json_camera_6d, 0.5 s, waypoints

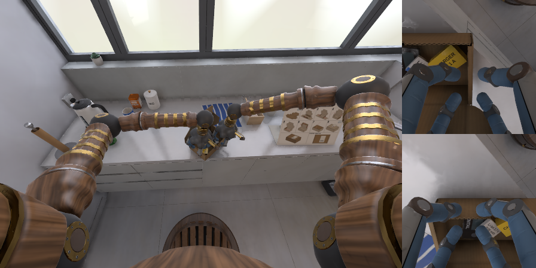R 142 37 916, -11 54 84, -99 -3 -11, 40, tips 0 -30 178, 29 0 179, 0 30 179, -30 0 179. L -14 81 852, -11 53 84, 2 85 -53, 46, tips 0 33 179, 32 0 179, 0 -32 179, -32 0 179. Base. Head 0 52. Camera 827, 0 -62 -79
{"right": {"position": [0.142, 0.037, 0.916], "rotation": [0.032, 0.842, -0.538, -0.994, -0.031, -0.107], "gripper": 0.040, "thumb": [0.000, -0.030, 0.178], "index": [0.029, 0.000, 0.179], "middle": [0.000, 0.030, 0.179], "ring": [-0.030, 0.000, 0.179]}, "left": {"position": [-0.014, 0.081, 0.852], "rotation": [0.994, 0.038, 0.107, 0.025, 0.848, -0.530], "gripper": 0.046, "thumb": [0.000, 0.033, 0.179], "index": [0.032, 0.000, 0.179], "middle": [0.000, -0.032, 0.179], "ring": [-0.032, 0.000, 0.179]}, "base": [0.000, 0.000, 0.000], "head": [-0.001, 0.900]}

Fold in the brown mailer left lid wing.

{"right": {"position": [0.142, 0.051, 0.932], "rotation": [0.028, 0.842, -0.538, -0.994, -0.033, -0.103], "gripper": 0.040, "thumb": [0.000, -0.030, 0.178], "index": [0.030, 0.000, 0.179], "middle": [0.000, 0.030, 0.179], "ring": [-0.030, 0.000, 0.179]}, "left": {"position": [-0.013, 0.105, 0.885], "rotation": [0.993, 0.038, 0.107, 0.025, 0.847, -0.531], "gripper": 0.048, "thumb": [0.000, 0.034, 0.179], "index": [0.034, 0.000, 0.179], "middle": [0.000, -0.034, 0.179], "ring": [-0.034, 0.000, 0.179]}, "base": [0.000, 0.000, 0.000], "head": [-0.001, 0.900]}
